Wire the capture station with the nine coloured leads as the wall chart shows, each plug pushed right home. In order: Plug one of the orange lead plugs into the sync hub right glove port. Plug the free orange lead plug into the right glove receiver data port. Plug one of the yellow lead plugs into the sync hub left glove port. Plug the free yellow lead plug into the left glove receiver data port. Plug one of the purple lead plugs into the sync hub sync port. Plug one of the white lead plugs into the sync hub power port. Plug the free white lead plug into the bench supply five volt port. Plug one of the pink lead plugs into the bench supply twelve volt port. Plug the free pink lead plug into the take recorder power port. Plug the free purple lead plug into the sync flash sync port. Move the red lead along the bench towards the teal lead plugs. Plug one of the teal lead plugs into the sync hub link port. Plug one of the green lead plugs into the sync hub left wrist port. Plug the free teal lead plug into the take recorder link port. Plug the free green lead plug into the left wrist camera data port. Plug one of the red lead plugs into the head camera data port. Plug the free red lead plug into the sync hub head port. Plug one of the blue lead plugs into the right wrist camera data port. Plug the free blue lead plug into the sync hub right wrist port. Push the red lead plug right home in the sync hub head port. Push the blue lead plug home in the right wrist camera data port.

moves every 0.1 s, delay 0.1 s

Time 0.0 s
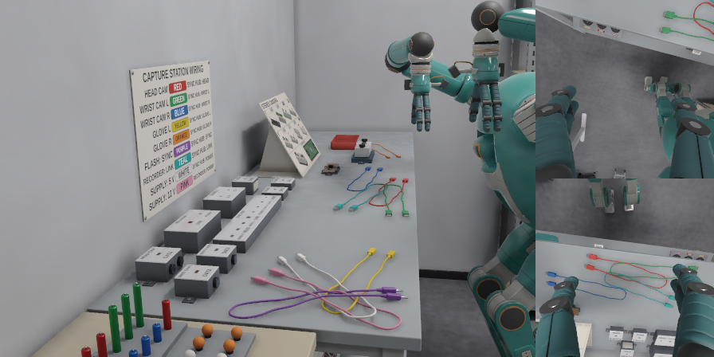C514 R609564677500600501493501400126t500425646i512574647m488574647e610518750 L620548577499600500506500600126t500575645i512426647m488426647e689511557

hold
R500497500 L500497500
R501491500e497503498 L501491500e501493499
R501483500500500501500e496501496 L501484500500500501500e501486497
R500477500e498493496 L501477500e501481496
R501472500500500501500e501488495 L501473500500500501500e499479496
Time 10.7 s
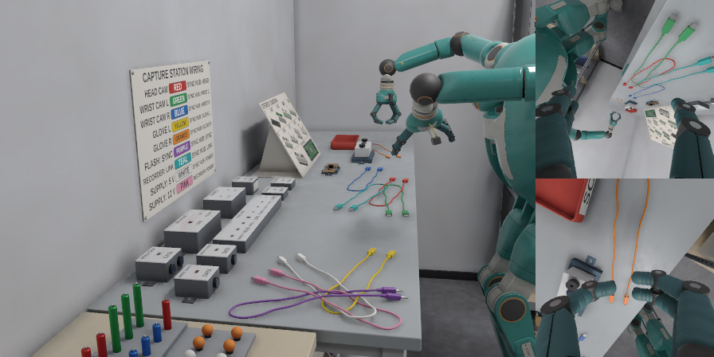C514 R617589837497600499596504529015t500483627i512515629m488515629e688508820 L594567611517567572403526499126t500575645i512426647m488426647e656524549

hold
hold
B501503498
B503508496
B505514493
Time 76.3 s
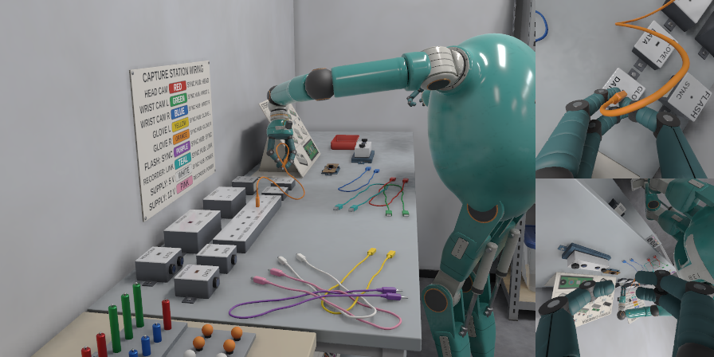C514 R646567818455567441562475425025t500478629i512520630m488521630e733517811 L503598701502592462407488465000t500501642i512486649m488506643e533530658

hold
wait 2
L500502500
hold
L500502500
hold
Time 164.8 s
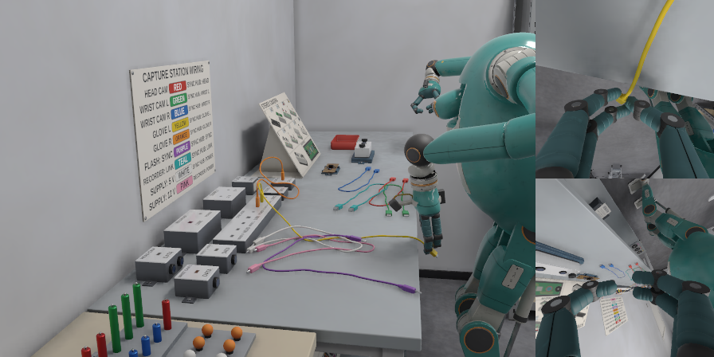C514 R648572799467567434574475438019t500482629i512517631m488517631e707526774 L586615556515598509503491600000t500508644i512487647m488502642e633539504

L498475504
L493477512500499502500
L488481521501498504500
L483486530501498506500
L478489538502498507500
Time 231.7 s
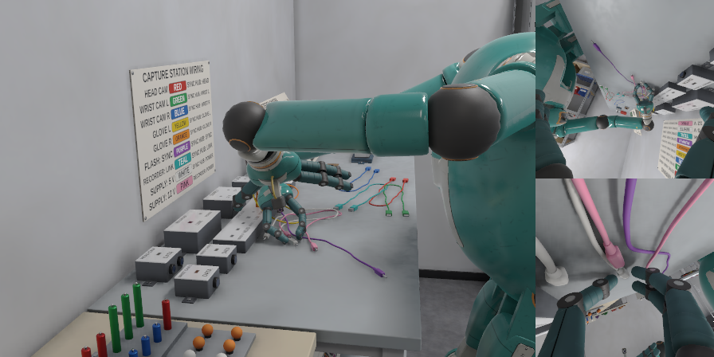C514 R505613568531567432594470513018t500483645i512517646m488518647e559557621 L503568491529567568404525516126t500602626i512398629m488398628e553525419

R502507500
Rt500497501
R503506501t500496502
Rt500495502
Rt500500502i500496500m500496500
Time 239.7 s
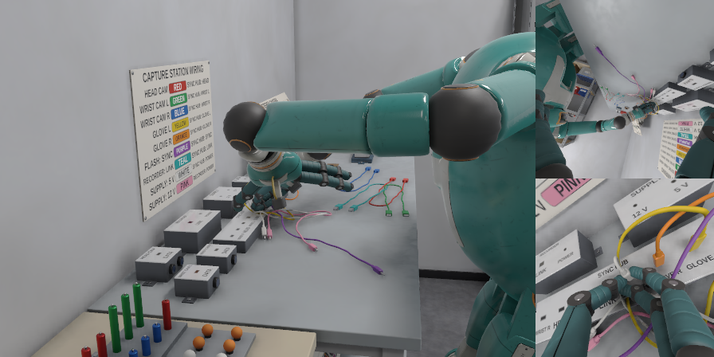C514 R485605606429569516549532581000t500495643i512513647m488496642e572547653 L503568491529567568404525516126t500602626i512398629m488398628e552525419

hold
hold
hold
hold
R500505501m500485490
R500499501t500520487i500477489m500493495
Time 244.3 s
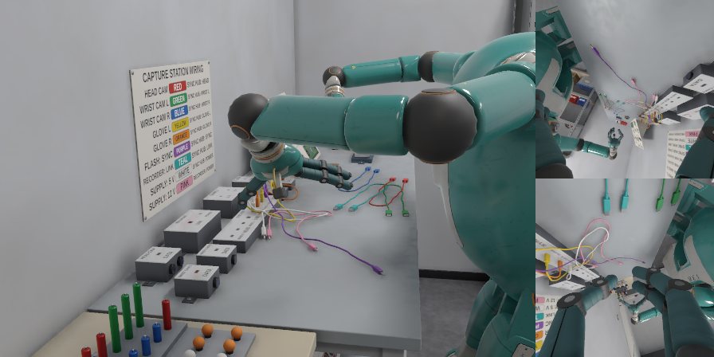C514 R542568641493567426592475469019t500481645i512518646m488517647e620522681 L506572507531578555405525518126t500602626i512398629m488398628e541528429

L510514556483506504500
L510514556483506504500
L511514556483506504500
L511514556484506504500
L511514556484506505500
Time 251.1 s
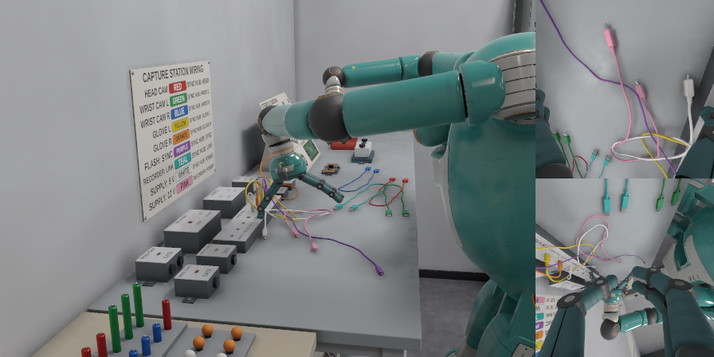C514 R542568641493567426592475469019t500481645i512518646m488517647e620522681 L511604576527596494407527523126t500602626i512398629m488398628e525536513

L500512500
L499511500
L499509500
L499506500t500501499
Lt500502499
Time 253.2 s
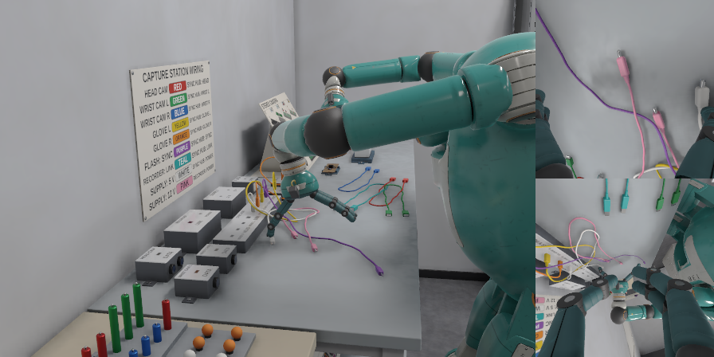C514 R542568641493567426592475469019t500481645i512518646m488517647e620522681 L518610564526596494406527523126t500603625i512398629m488398628e521540496

L508501485
L508500486t500500499
L506496490
L503491495
L501482497
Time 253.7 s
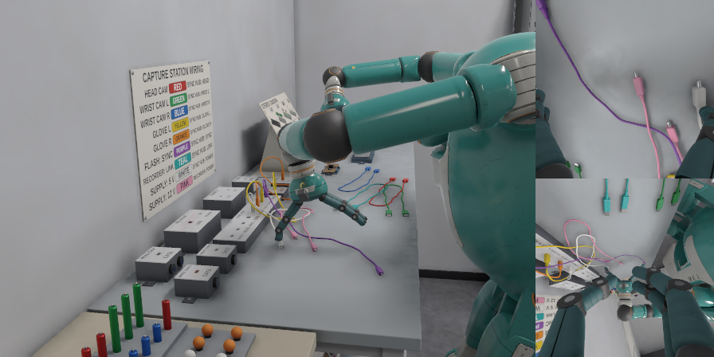C514 R542568641493567426592475469019t500481645i512518646m488517647e620522681 L522609557526596493406527523126t500601626i512398629m488398628e520539490

L499474497t500502499
L498473495
L498477495t500501499
L499486497
hold
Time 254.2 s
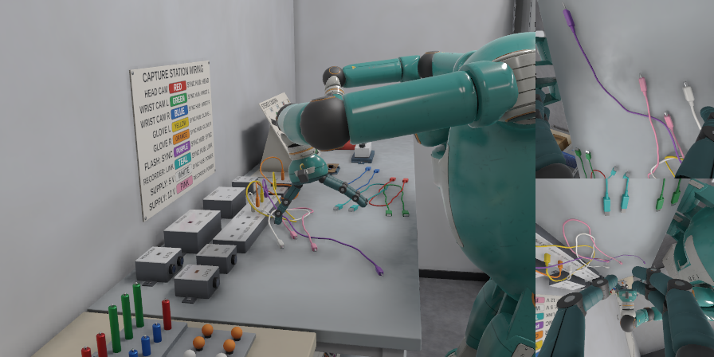C514 R542568641493567426592475469019t500481645i512518646m488517647e620522681 L521596555527596494407527523126t500602626i512398629m488398628e519533487

hold
hold
L497506502
L493514504
L491520505
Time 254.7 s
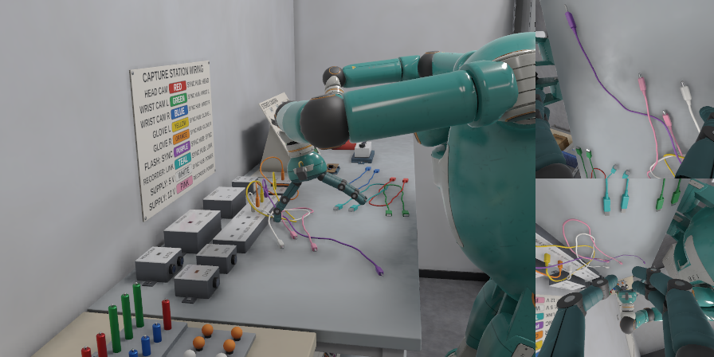C514 R542568641493567426592475469019t500481645i512518646m488517647e620522681 L519600556527596493407528523126t500602626i512398629m488398628e519534488

L491522505
L493520503
L496518502
L499516501
L503514500
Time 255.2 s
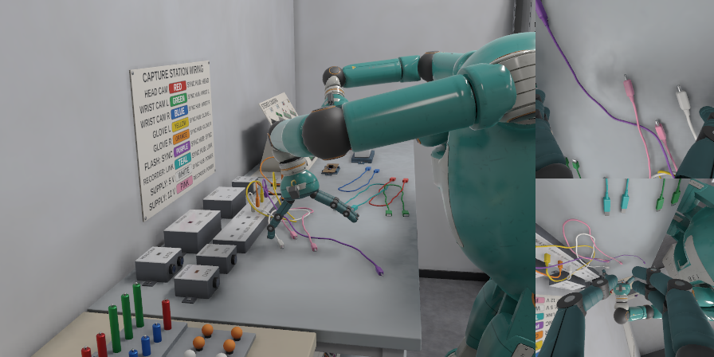C514 R542568641493567426592475469019t500481645i512518646m488517647e620522681 L517609557527596493407528523126t500602626i512398629m488398628e521539491

L508508499
L512503498
L513500497
L513498497
L506492498
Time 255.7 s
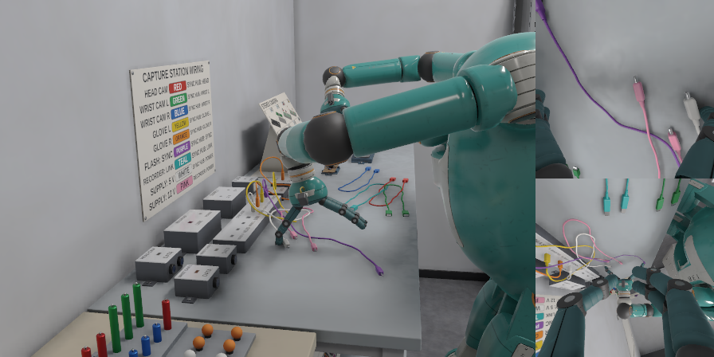C514 R542568641493567426592475469019t500481645i512518646m488517647e620522681 L523611556526596493407527523126t500602626i512398629m488398628e521541489

L498484497
L496475494
L498470491
L499471490
L499476492
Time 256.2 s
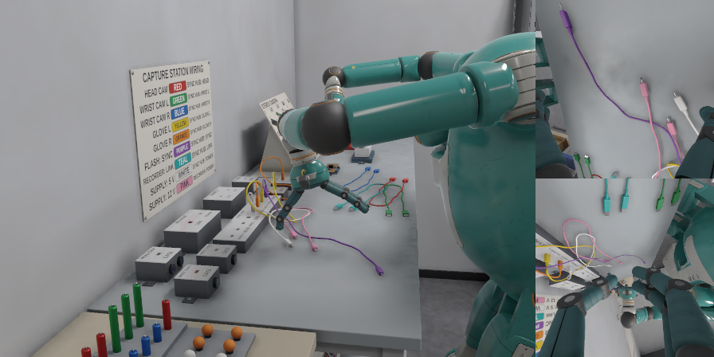C514 R542568641493567426592475469019t500481645i512518646m488517647e620522681 L522598553526596494407527523126t500602626i512398629m488398628e519534484

L500486495
hold
hold
hold
R496502494500499500500 L497498495502500499500
R492505486500498499500 L495494487504499499500
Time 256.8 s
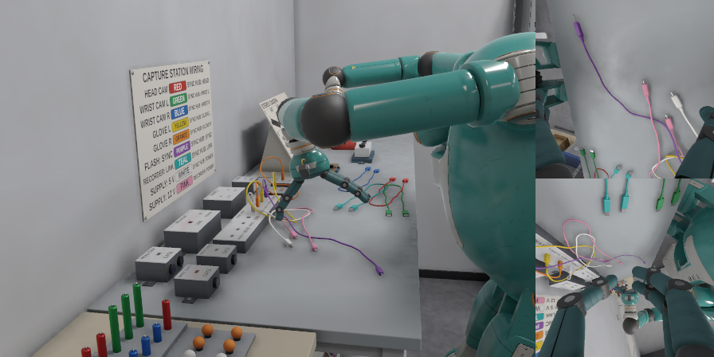C514 R541568641493567426592475469019t500481645i512518646m488517647e619522681 L522594551527596494407528523126t500602626i512398629m488398628e519532482

R485510475500496499500 L491489475508497498500
R479514465500494499500 L487485465511496497500
R474517457500493499500 L484482457514495496500
R472518454500493499500 L483480453516494496500
R472518453500493499500 L483479452516494496500
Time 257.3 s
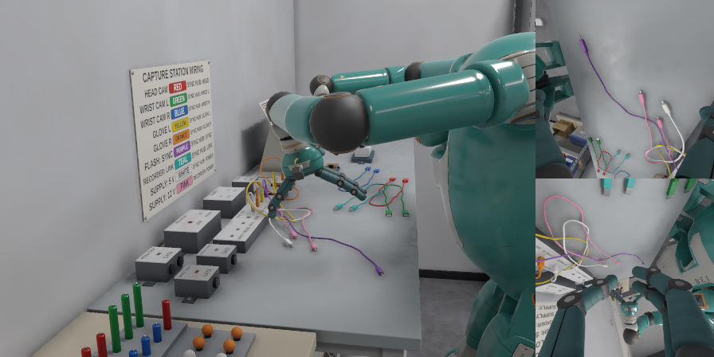C514 R530576620503567426594473480019t500481645i512518646m488517647e602533676 L515585531530594519406526521126t500602626i512398629m488398628e526529452

R472518453500493499500 L483479452516495496500
R471519454501493500500 L483480452516495496500
R471519453501492500500 L482480452516494496500
R472519453500492499500 L482481453516494495500
R472519453500493499500 L484482455516494495500
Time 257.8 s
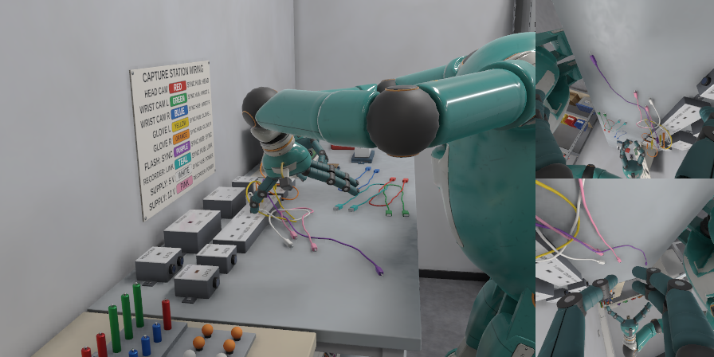C514 R517585596514567427596472493019t500481645i512518646m488517647e577543659 L508575507531583546405525519126t500602626i512398629m488398628e543524426

R472519453500493499500 L486484462515495496500
R473519455501493499500 L489488471513496497500
R476521461501494500500 L494494482509497498500
R480522469500494500500 L497497492506497499500
R488523481500495499500 L499499498
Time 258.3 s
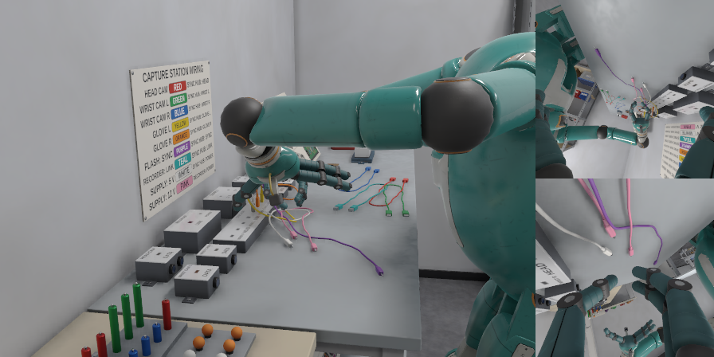C514 R504597572526567430595470506019t500481645i512518646m488517647e558547632 L503568491530568567405525517126t500602626i512398629m488398628e552523419

R494521490500497500500
R497516497
R499510500500499500500
R500505501
hold
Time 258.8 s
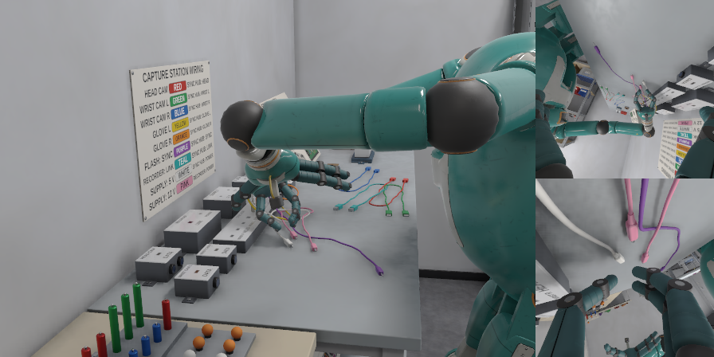C514 R502605568530566432594469511019t500481645i512518646m488517647e556549622 L503567491529567568404524517126t500602626i512398629m488398628e552523419

hold
hold
R501505498
R502510495501501500500
R502514494
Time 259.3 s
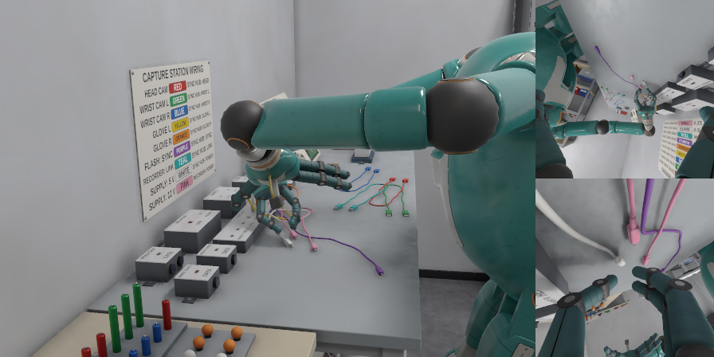C514 R502608567529567432594469510019t500481645i512518646m488517647e556550622 L503568491529567568405525517126t500602626i512398629m488398628e552523419

R502515494
R502514496
R501511498
R501508500
R502507500
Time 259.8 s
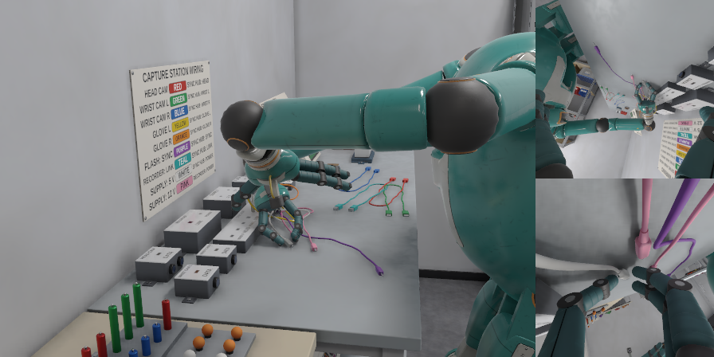C514 R503613565529567432595470510018t500483645i512518646m488517647e556553619 L503567491529567568404524517126t500602626i512398629m488398628e552523419

R502507500t500498501
L500500500
Rt500496502
hold
Rt500500502i500496500m500495500
Rt500502502
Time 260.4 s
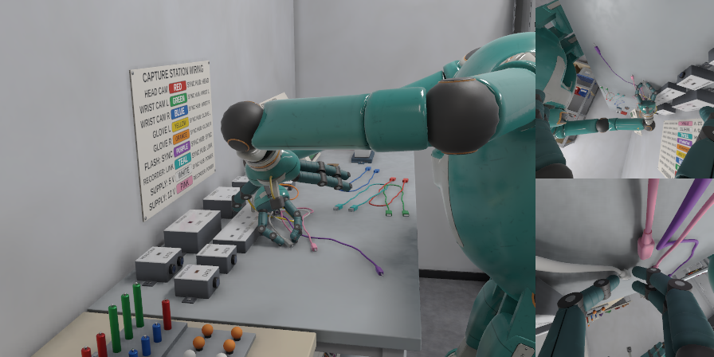C514 R502613565528567431595470510015t500485644i512517646m488517647e556553619 L503568491529567568405525517126t500602626i512398629m488398628e552523419

Rt500502501i500496500m500494500
Rt500503501i500496500m500494500
Rt500503501i500496500m500494500
Rt500500501i500496500m500494499
Ri500499500m500499499
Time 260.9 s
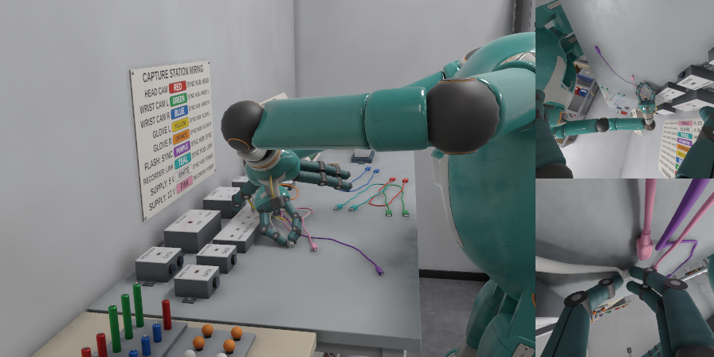C514 R503614565529567431595469510004t500490645i512513646m488508647e556553619 L503567491529567568405525517126t500602626i512398629m488398628e552523419

Rt500510495i500492497m500492496
Rt500521489i500483493m500485492
Rt500527483i500477489m500480489
Ri500476489
R501502501t500524485i500475488
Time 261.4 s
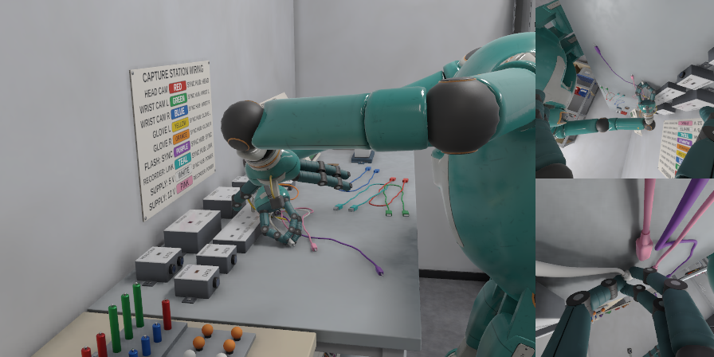C514 R503614565529567432595469510000t500494643i512513646m488498642e556553618 L503567491529567568404525517126t500602626i512398629m488398628e552523419

R502497501t500523486
R502490502501499502500
R502481505502499503500t500521488i500476489m500489494
R505478512506497506500t500515492i500480492m500493497
R510479519509494510500t500509496i500485494m500497499
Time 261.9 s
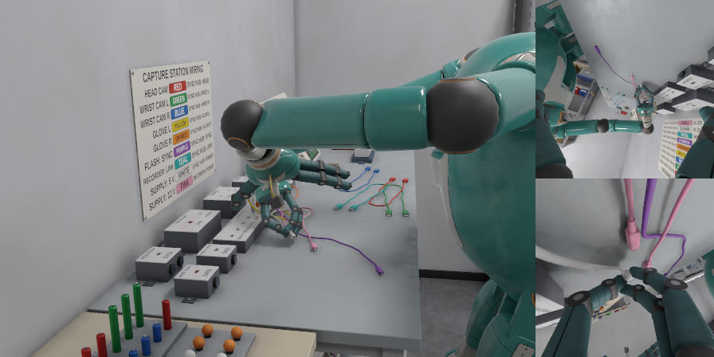C514 R505606569526574438596476512000t500494643i512514646m488499643e558550628 L503567491529567568404524517126t500602626i512398629m488398628e552522419

R514480526512492513500t500508497i500486495m500498500
R516481531515490516500m500498499
R517481533516489517500t500510495m500497498
R518482533516489517500
R518482532516489517500
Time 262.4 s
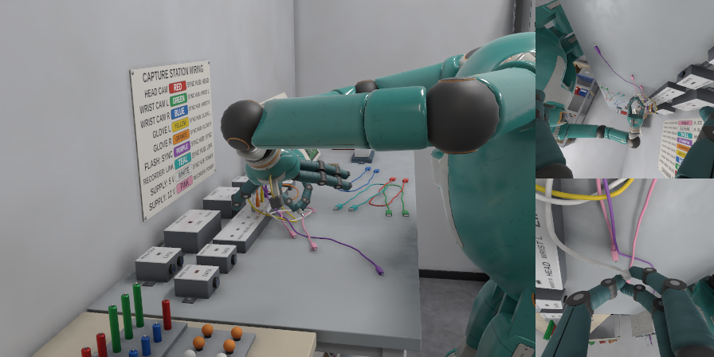C514 R512597586510592461597500525000t500493644i512514647m488500643e567536651 L503567491529567568404524517126t500602626i512398629m488398628e552523419

R517482532516489517500
R513483533516489517500
R509485535515490516500
R498485537514490515500
R486486539514491515500
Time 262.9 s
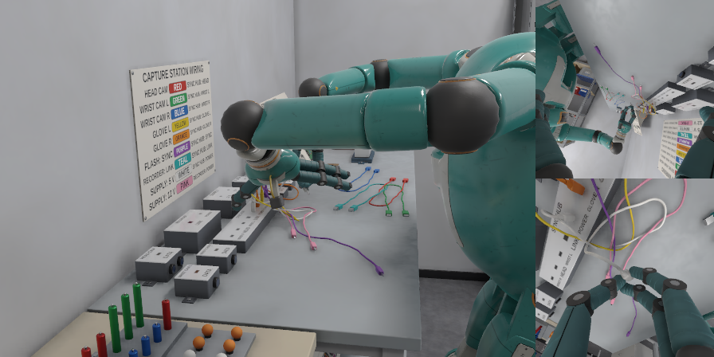C514 R515587606483598488586521547000t500493644i512514647m488500643e579524664 L503567491529567568404524517126t500602626i512398629m488398628e552523419

R477488540514491514500
R472490541513492513500e509489506
R470490542512492514500
R470490542512492514500
R471493540512492513500t500511495i500484493m500495498
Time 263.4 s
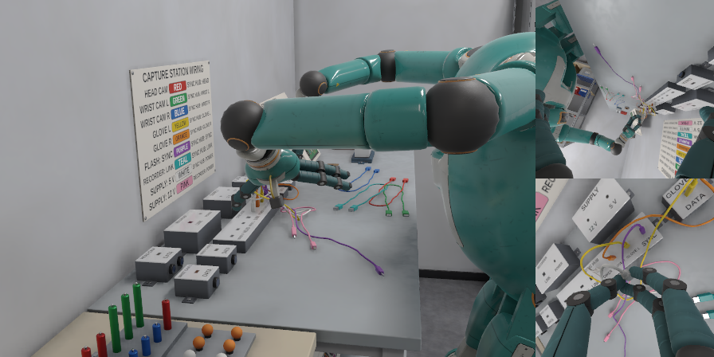C514 R497581631455589507568529567000t500493644i512514647m488500643e584519668 L503567491529567568404524517126t500602626i512398629m488398628e552523419

R471497536512493513500t500510496i500485494m500496499
R471505527510494512500t500513494i500483493m500494498
R471513519508495510500t500516492i500481492m500492496
R473518513507496508500t500519489i500479490m500490494
R477519508506497506500t500523486i500478490m500488493
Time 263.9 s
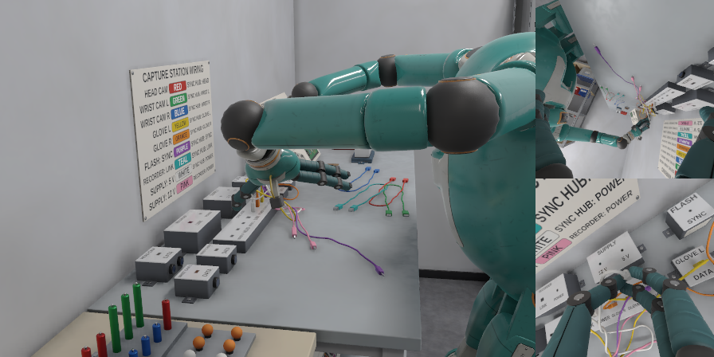C514 R482585642439578514555529578000t500493644i512513647m488498643e583525667 L503567491529567568404525517126t500602626i512398629m488398628e552523419

R484516505504498504500
R490510503502498503500t500516491i500483493m500494497
R495505501t500511495i500487495m500498499
hold
hold
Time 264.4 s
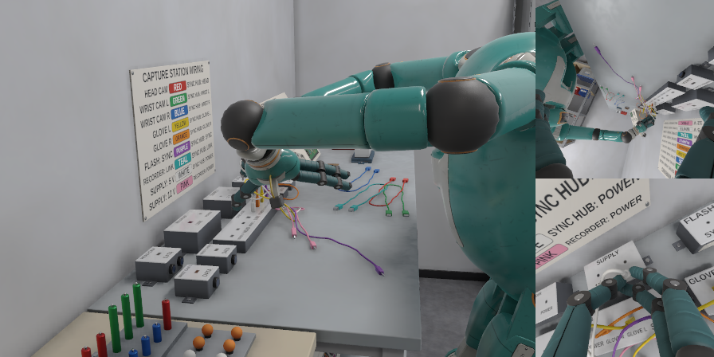C514 R477589643435574515552529581000t500493644i512514647m488499643e581529665 L503567491529567568404524517126t500602626i512398629m488398628e552523419

hold
R494502502500500499500
R487503503500500498500
R481504503499500496500
R478506504498500495500
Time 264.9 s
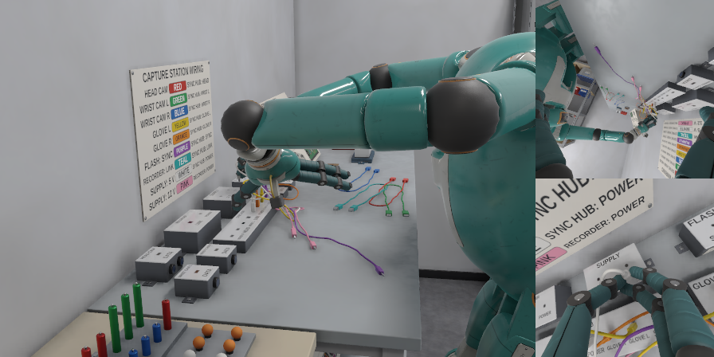C514 R472591644438577515553527580000t500493644i512514647m488499643e576529662 L503567491529567568404525517126t500602626i512398629m488398628e552523419

R480506503
R486507502499501498500
R493507502
R498507501
R500507500
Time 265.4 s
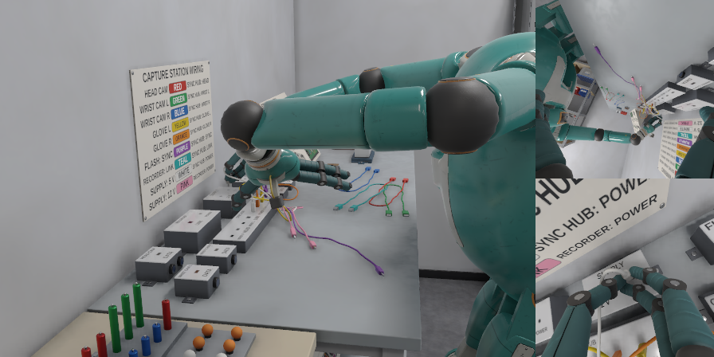C514 R465595645441579514554526580000t500493644i512514647m488499643e570532656 L503567491529567568404525517126t500602626i512398629m488398628e552523419

R500506500
R500505500
R500504500
hold
hold
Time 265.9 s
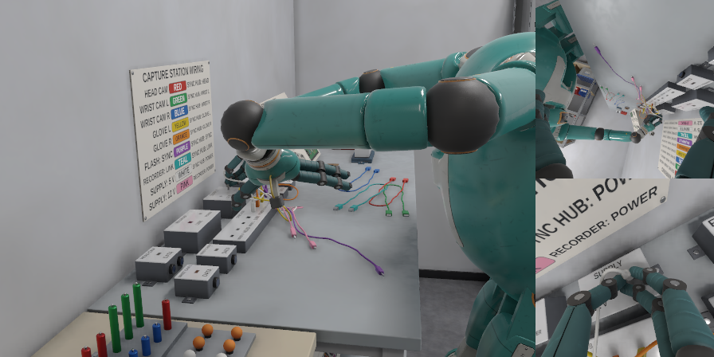C514 R465596645441579514554527580000t500493644i512514647m488499643e570533656 L503567491529567568404524517126t500602626i512398629m488398628e552523419

Rt500515492i500484494m500494497
Rt500518490i500482492m500492495
Rt500523486i500477490m500487493
R500502501t500527482i500473487m500484491
R500503501t500530479i500470485m500482489
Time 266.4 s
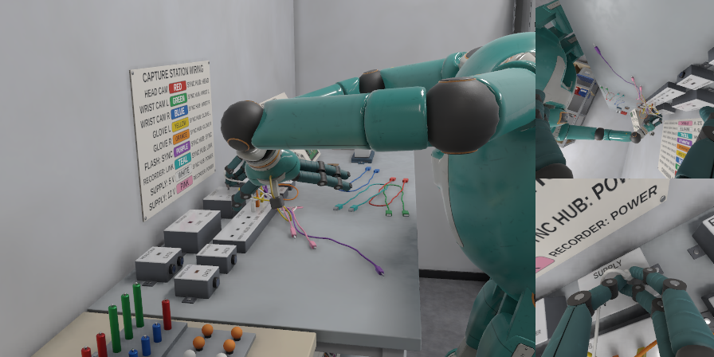C514 R465597645441579514554527580000t500494644i512514647m488497643e570533656 L503567491529567568405525517126t500602626i512398629m488398628e552523419

R500505501
R500506501
R501508500500500499500
R501509501
R500511501e498501498
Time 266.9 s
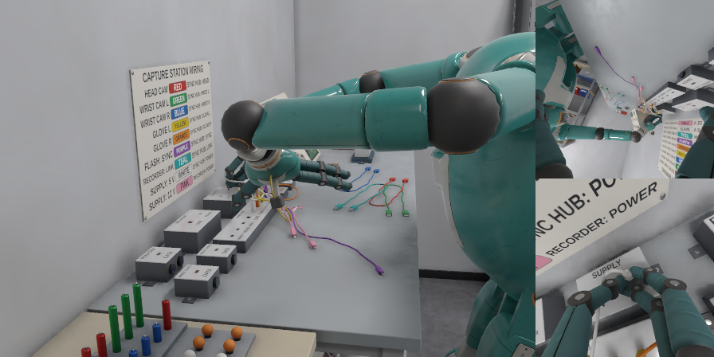C514 R466598645440579514554526580000t500495643i512514647m488496642e570534655 L503567491529567568404524517126t500602626i512398629m488398628e552523419

R500513501
R500512501
R502512502
R502512502
hold
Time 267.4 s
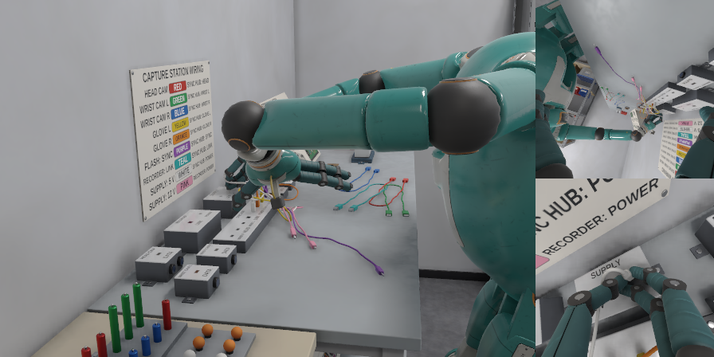C514 R465599645440579514554527580000t500495643i512514647m488496642e570533655 L503568491529567568405525517126t500602626i512398629m488398628e552523419

hold
R501505501t500525483i500473487m500487492
R500500501t500511493i500484493m500500498
R500499501t500493500i500498498m500515503
Rt500487502i500503500m500520504
R502497500t500486503i500504500
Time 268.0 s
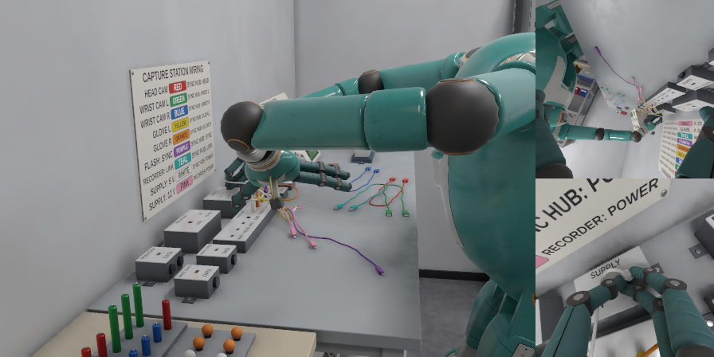C514 R465599645441580514554526580000t500491643i512514646m488503643e570533655 L503568491529567568405525517126t500602626i512398629m488398628e552523419

R504495499t500488502i500504500m500513503
R507491497t500491501i500502500m500506501
R511486495t500494501m500502501
R517480493t500497501
R520477490498501498500t500500501
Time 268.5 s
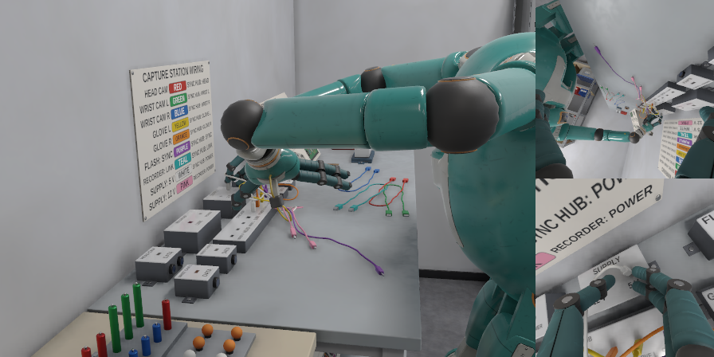C514 R471592643441579514554526580025t500476646i512518646m488518647e574529660 L503567491529567568404524517126t500602626i512398629m488398628e552523419

R522479483495504495500t500504500
R523484474491506492500t500505499
R522490464487509488500
R521494457485512486500
R521498453483513484500
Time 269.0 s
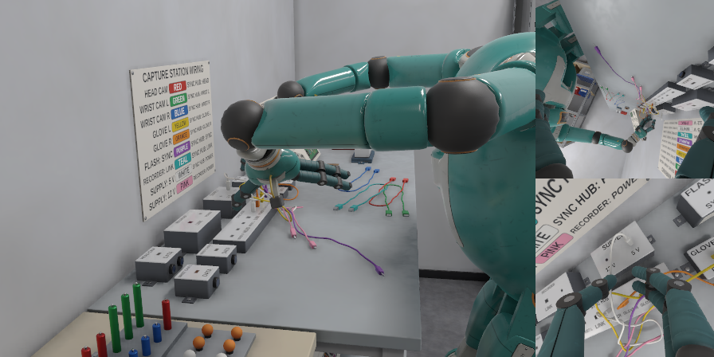C514 R484584628457590506570529565020t500481645i512518646m488518647e574523660 L503567491529567568404524517126t500602626i512398629m488398628e552523419

R521498453482513484500
R520499455482513484500
R520502456483513484500
R519505457483513484500
R519509459483513484500
